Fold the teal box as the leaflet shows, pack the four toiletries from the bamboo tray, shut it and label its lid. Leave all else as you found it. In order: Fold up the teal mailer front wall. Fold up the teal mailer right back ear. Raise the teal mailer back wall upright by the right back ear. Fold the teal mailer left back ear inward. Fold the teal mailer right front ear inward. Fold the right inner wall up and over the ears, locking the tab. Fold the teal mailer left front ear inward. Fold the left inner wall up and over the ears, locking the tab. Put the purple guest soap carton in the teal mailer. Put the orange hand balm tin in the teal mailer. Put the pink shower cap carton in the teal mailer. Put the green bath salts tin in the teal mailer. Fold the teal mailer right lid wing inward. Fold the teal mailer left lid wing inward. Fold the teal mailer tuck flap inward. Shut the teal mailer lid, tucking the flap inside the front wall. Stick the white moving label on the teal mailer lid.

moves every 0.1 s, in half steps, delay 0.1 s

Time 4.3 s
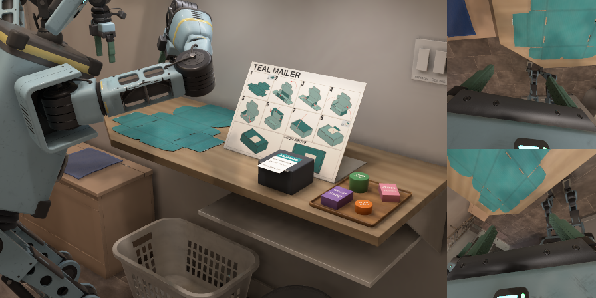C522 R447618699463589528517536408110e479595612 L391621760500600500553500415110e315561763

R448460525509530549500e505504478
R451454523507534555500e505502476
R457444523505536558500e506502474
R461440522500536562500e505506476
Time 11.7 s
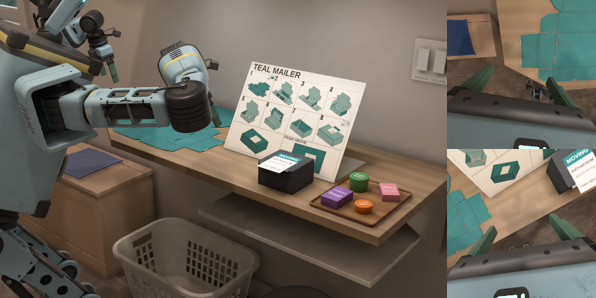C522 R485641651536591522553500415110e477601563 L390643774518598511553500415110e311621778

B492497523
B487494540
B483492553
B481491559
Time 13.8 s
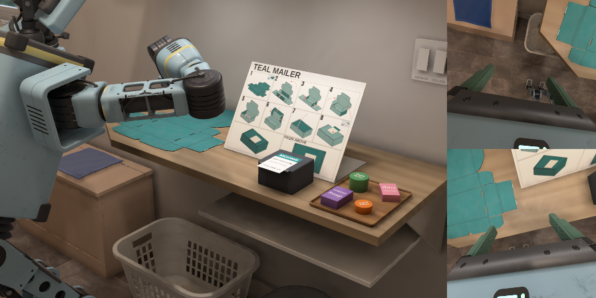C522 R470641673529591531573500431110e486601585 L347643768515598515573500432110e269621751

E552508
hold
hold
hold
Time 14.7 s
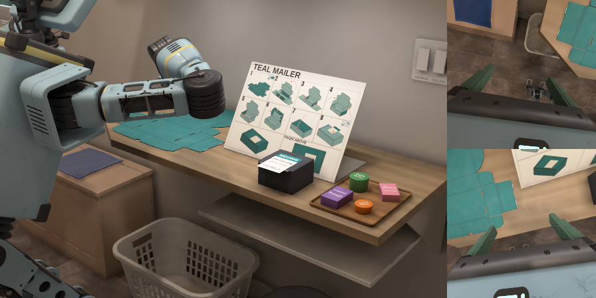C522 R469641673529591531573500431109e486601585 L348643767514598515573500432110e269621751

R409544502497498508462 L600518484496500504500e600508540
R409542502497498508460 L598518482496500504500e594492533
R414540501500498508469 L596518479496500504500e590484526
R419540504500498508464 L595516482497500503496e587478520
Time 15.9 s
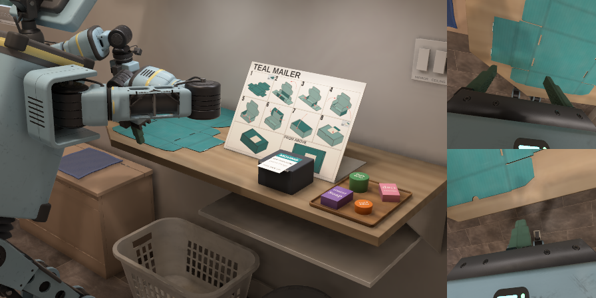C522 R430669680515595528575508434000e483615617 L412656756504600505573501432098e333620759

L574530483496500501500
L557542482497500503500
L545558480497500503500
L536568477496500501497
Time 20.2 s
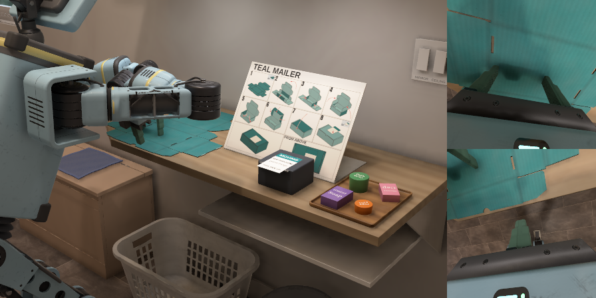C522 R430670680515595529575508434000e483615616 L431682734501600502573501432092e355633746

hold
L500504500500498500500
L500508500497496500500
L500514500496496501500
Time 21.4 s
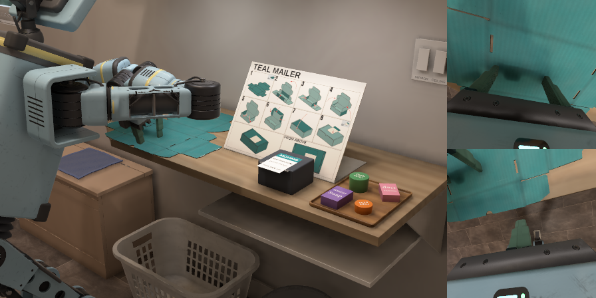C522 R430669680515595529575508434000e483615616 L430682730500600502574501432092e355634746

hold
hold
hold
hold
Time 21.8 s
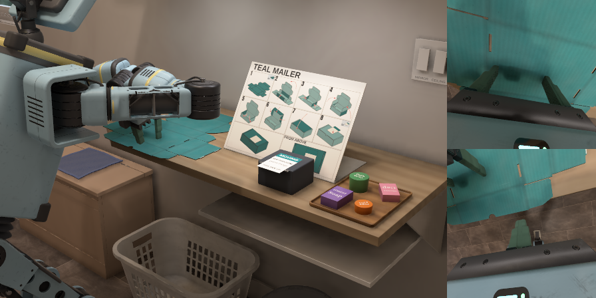C522 R430669680515595529575508434000e483615616 L430682728500600502573501432092e355635745

hold
L496530490493498501500
L496534490493496501500
L496536490
L495536488
L486538485493500501500
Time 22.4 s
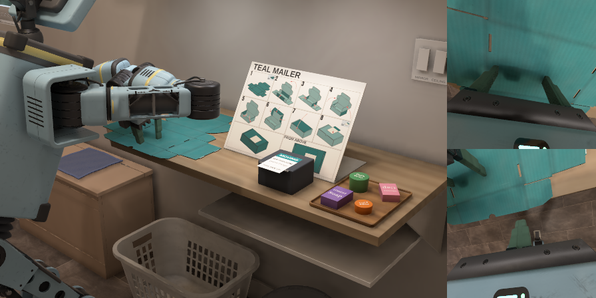C522 R430669679515595529575508434000e483615616 L430682727500600501573501432092e355635745

L481538482493502501500
hold
hold
hold
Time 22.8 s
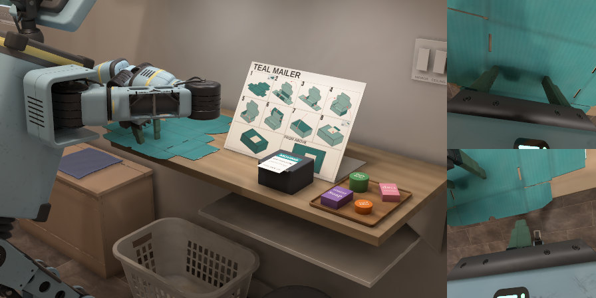C522 R430669679515595529575508434000e483615616 L429682726500600501572501431092e354635746

hold
R500524500510500490500
R496546498519498482500
R493552496523498481500
R493550496525498480500
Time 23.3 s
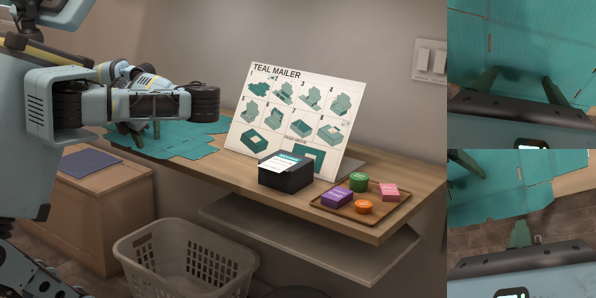C522 R429675679521591535576508435000e482619617 L429682726500600501572501431092e354635746

R494546497522498480500e487544512
R494540500519498482500e487538512
R499528501516500488500e490530507
R501518504510500493500
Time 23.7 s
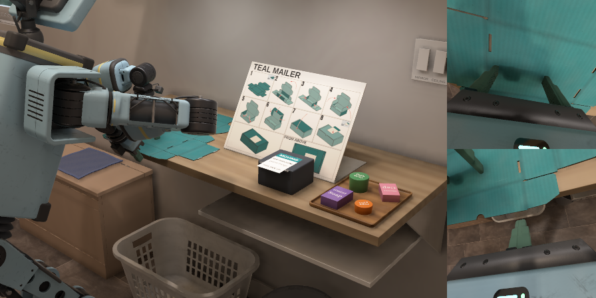C522 R428685678532580551578508438000e480629619 L429682726500600501572501431092e354635746

R507510507504500496500
R512508513503500497500
R523506525503500497500
R530502532504500496500
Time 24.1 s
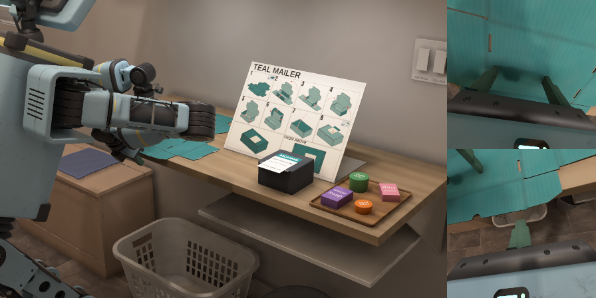C522 R429687680536576555578508438000e479632619 L429682726500600501572501431092e354635746

R520490525
R507478510e506478503
R501468504500498503500
R503464503498496504500
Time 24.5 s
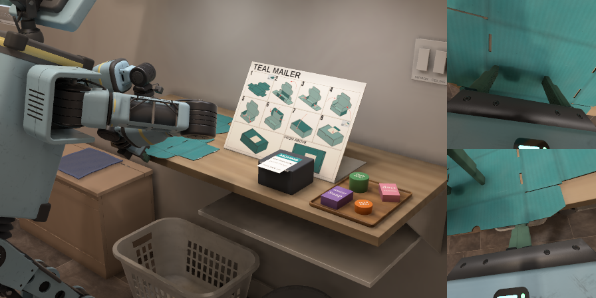C522 R433686684537574556578508438000e480629618 L429682726500600501572501431092e354635746

R507460507498496507500
R511456515498496510500
R518460522498496510500
R525464526498496510500e512464475
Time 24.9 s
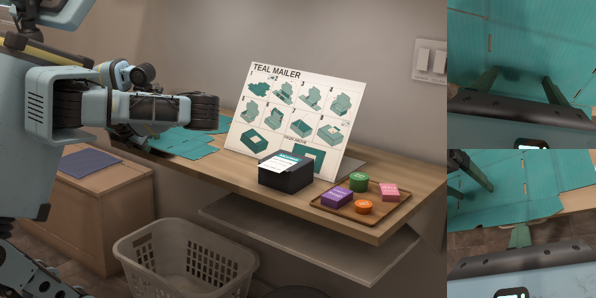C522 R434678685531577556580511440000e483623615 L429682726500600501572501431092e354635746

R529472531501496510500e511468474
R531482534501496510500e508476476
R533490535500496508500e506484480
R531496534500496508500e503490486
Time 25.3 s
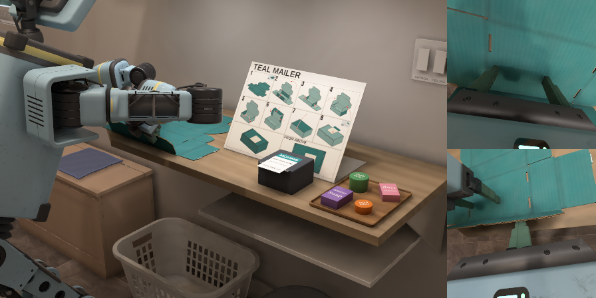C522 R439672691523580556580517443000e485616610 L429682726500600501572501431092e354635746

R529504531498498507500 L489540491
R523510525496500504500
R515510519497500503500
R512504513497500503500
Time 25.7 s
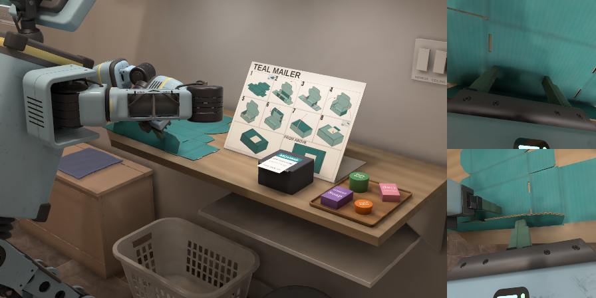C522 R445672697517582555580520444000e485615609 L429682726500600501572501431092e354635746

R510480507491500503500
R511454503486502505500
R514458503486502505500
R520474504487502504500
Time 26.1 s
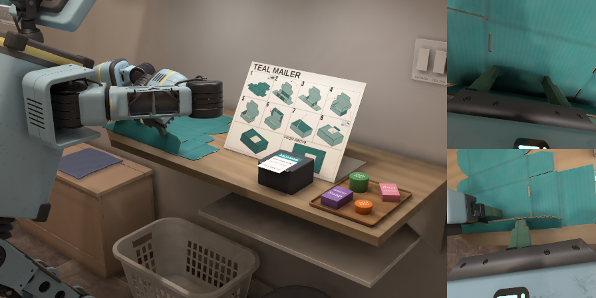C522 R446668698515586549580519443000e485611610 L429682726500600501572501431092e354635746

R538488506486502505500e499478501
R555498509483502505500e499480501
R570510514479502506500
R579522517476502509500
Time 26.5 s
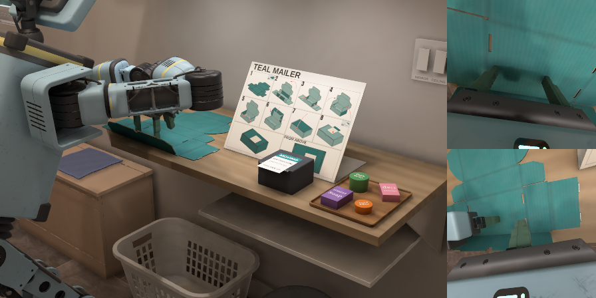C522 R454664699512591539578515439000e485606610 L429682726500600501572501431092e354635746

R584532517473504509500
R586538519473504509500
R581538520473504509500
R573538520476502506500
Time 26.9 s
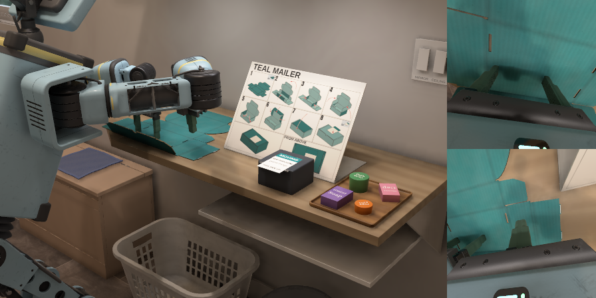C522 R472670702506598520576508435000e483608616 L429682726500600501572501431092e354635746

R553534519480502505500
R539532518484502504500
R526528517489502502500
R519522515491502503500
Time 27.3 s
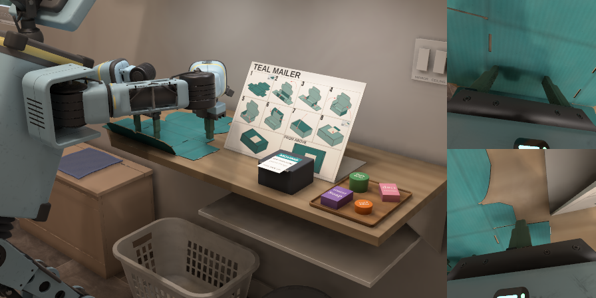C522 R485678706501600504575502433000e479612628 L429682726500600501572501431092e354635746

R510514510
hold
hold
hold
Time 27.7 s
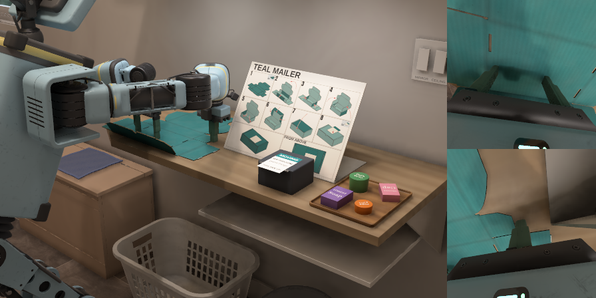C522 R487681708500600500574500433000e476614633 L429682726500600501572501431092e354635746

hold
hold
R503502503
hold
hold
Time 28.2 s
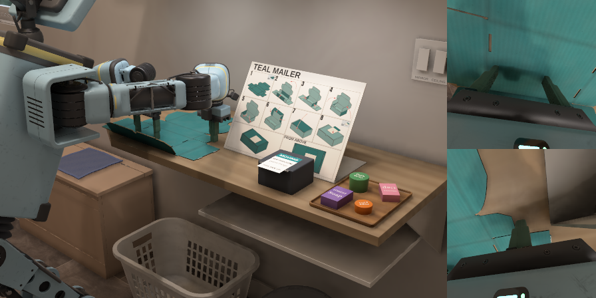C522 R487681708500600500574500433000e476614633 L429682726500600501572501431092e354635746

hold
R500504503
R501506501
R501510501
R501510501
R501510501
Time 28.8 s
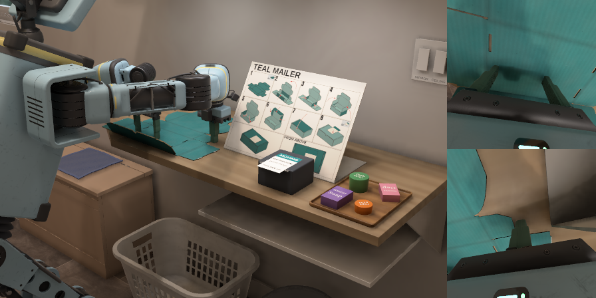C522 R487682708500600500574500433000e476615633 L429682726500600501572501431092e354635746

R501502501
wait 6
R500502503
R498502504
R496500507
R494500508
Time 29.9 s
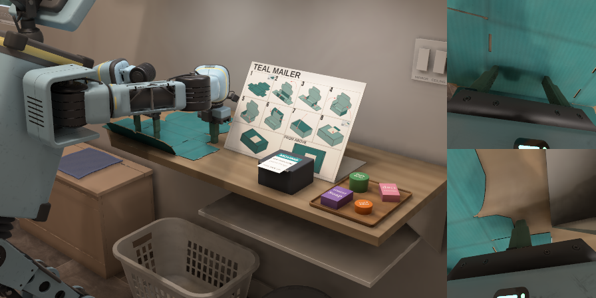C522 R487682708500600500574500433000e476615633 L429682726500600501572501431092e354635746

R496500507
R497502506
R497502506
R496502507
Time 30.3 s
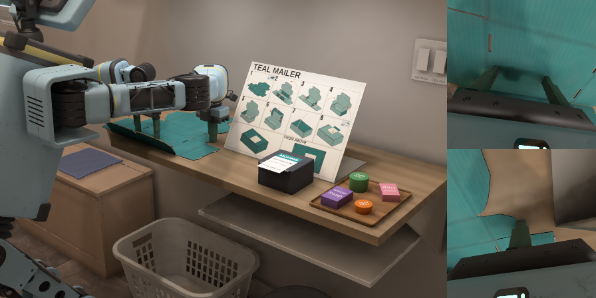C522 R486682710500600500574500433000e476615634 L429682726500600501572501431092e354635746

R494502508
R501502501 L490540490
hold
hold
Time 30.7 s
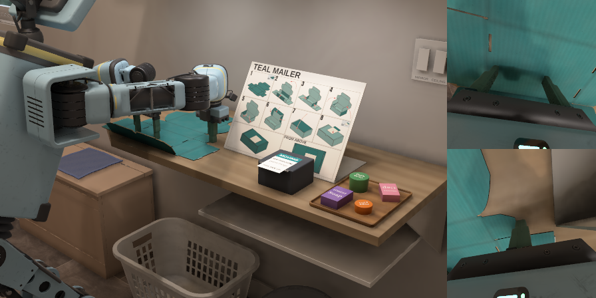C522 R486682710500600500574500433000e475615634 L428682726500600501572501431092e354635746

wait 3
R498502504
R497500506
R496496507504500507500
R496488507509500513500
R491482508518500519500
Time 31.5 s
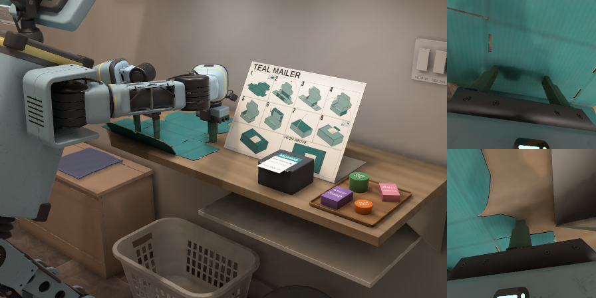C522 R486682710498600501574502433000e476615634 L428682726500600501572501431092e354635746

R490478512520500522500
R485472516522500523500
R479470522520500522500
R474474527514500515500
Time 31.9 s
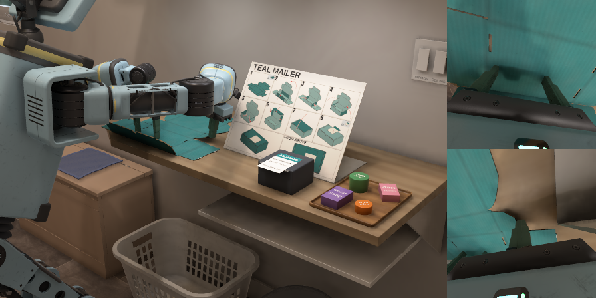C522 R485676711484598514572521434000e479617628 L428682726500600501573501431091e354635746

R468480530507500507500 L492540491
R463488534501500501500
R460498537496498496500
R460512540493498496500e477492540
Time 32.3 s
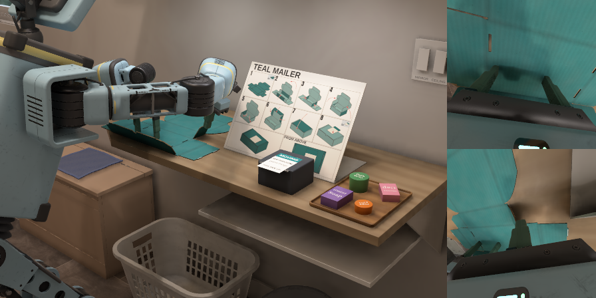C522 R480670715478595520570530435000e478615628 L428682726500600501573501431091e354635746

R468514536493500496500
R473510530
R472518529
R476526525
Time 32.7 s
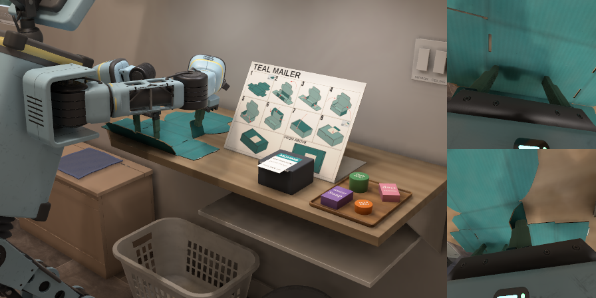C522 R472672723482597516572524435000e474615637 L428682726500600501573501431091e354635745

R481530521
R487530515
R490528510
R496522507
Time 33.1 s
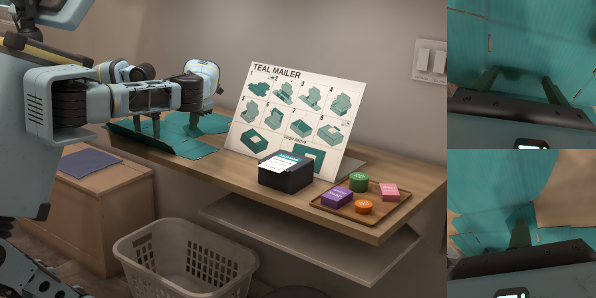C522 R467677727481597516571525435000e470618641 L428682726500600501573501431091e354635745

R498512504499500499500
R504484499496500493500
R510456493493500487510
R517446492492500486507
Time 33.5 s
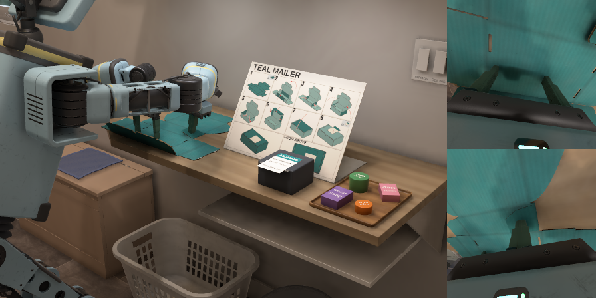C522 R467678727484598515572522434000e470618642 L428682726500600501573501431091e354635746

R520452495492500488513e498458507
R524460497492500488500
R527466494492500488515
R523480495492500491500
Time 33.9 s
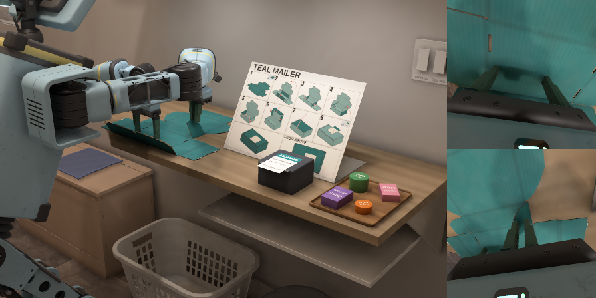C522 R471667725494599509574511433013e470609643 L428682726500600501573501431091e354635746

R516494499493500493508
R511502500493500493500
R508504500495500494500
R507506502
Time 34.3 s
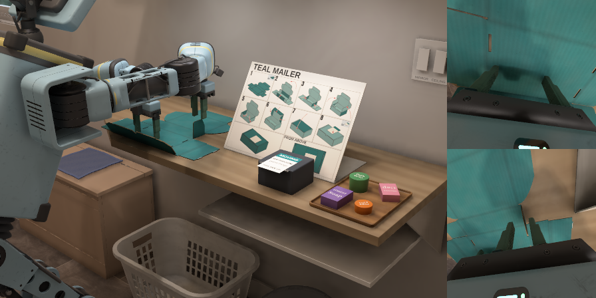C522 R475664724501600504574502433031e468607645 L428682726500600501573501431091e354635746

R506514500499500499495
R504534502
R501550504
R501538504
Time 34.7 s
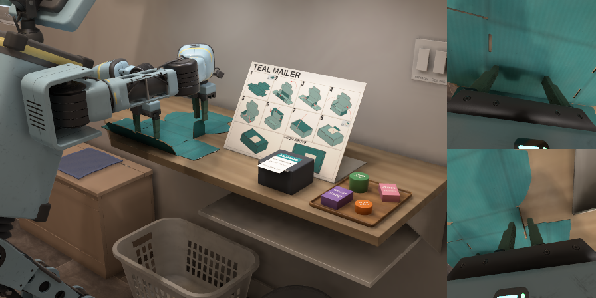C522 R476668724502600503574500433026e468608646 L428682726500600501573501431091e354635746

R501514501
hold
hold
R501502501500500500497
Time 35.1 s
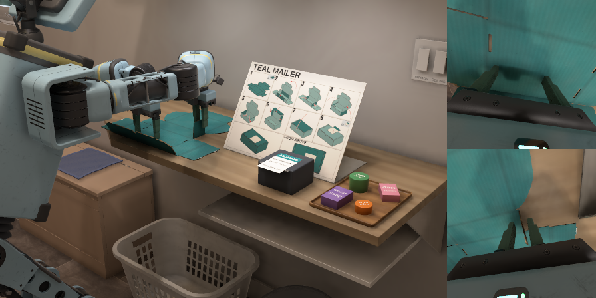C522 R476672724502600503574500433026e467611646 L428682726500600501573501431091e354635746

hold
R501502501500500500497
hold
R503502503499500501497
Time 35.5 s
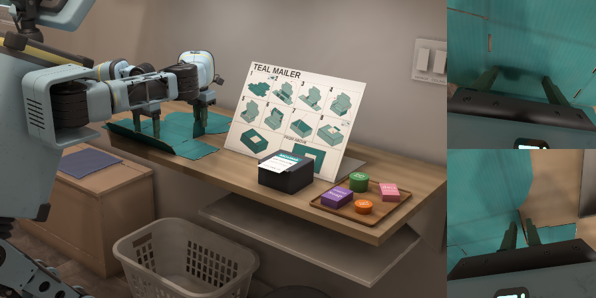C522 R476672724502600503574500433020e467611646 L428682726500600501573501431091e354635746

hold
R500502503500500500497
hold
R501502501500500500497
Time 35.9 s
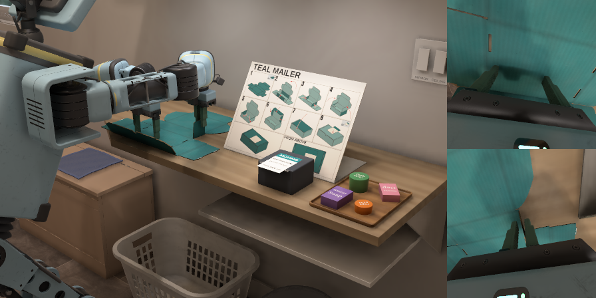C522 R476672724502600502574500433014e467611647 L428682726500600501573501431091e354635746

hold
R501502501500500500497
hold
R501502501500500500497
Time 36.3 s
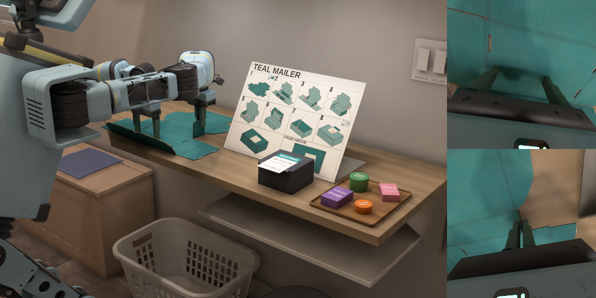C522 R476672724502600503574500433007e467611646 L428682726500600501573501431091e354635746

hold
hold
R506502500499502499500
R506500500
R503498497502502496500
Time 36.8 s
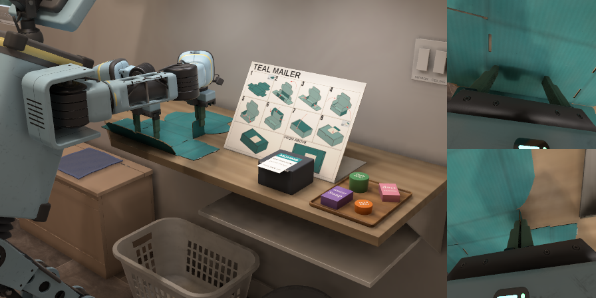C522 R475672725502600503574500433002e467611646 L428682726500600501573501431091e354635746

R500494494504502496500
R496490490506502495500
R489486485507502490500
R484482482509500489500e524478464
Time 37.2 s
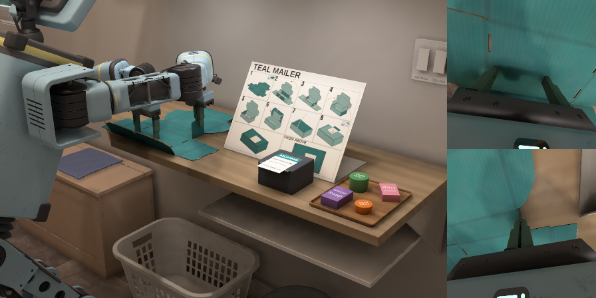C522 R474672723506600507573500432002e470610643 L428682726500600501572501430091e354635746

R479484481509500492500e521476467
R474488478510500490507
R471492475510500490500
R467500473512498492500
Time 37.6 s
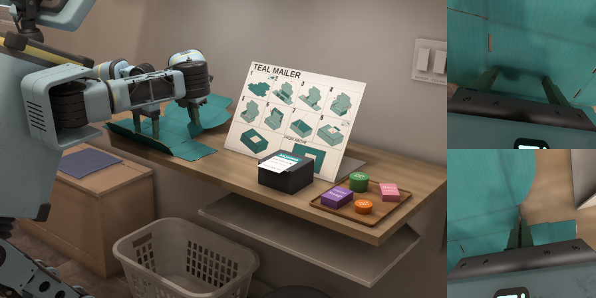C522 R471669718517597517573499431003e475606635 L428682725500600501570501429091e354635746

R468508475512496492500
R468516475510498493500
R471524478507498493500
R474530481507498493500
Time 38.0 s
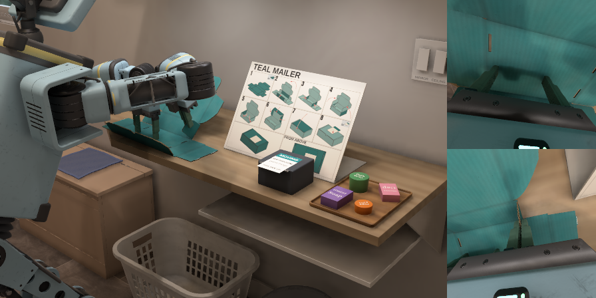C522 R466669713526593527573500431003e479605628 L428682725500600501570501429092e354635746

R478534482509496495500
R482536487506496497500
R485538490501498499500
R489536494500498500500
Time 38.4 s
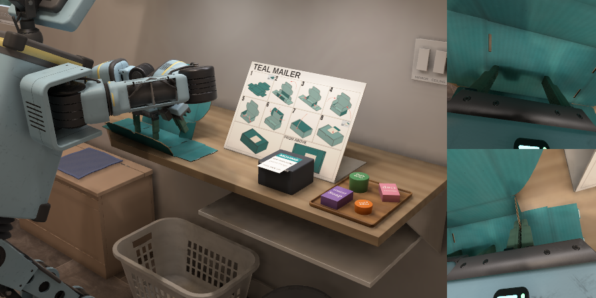C522 R462672709532589533573500432003e480607624 L428682725500600501570501429092e354635746

R492532497e500508500
R496524501
hold
hold
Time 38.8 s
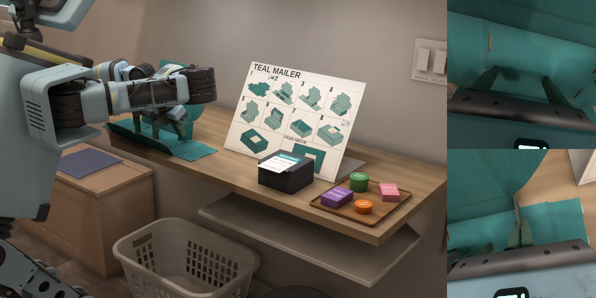C522 R461675708532588534573500432003e480608624 L428682725500600501570501429092e354635746

hold
R500518506500498500490
R501522504504498496500
R500522503507498493500
